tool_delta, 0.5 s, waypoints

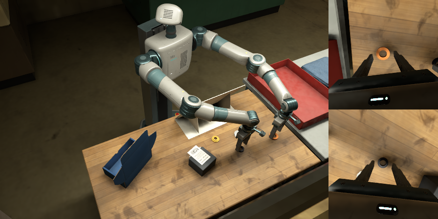R 440 1308 876, 0 100 0, -76 0 -65, 66. L 672 1308 969, 0 100 0, -76 0 -65, 78. Base. Camera 1348, -2 74 67, 100 3 0

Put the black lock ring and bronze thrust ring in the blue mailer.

R500499524500500500500 L500501525500500500500 B500500500
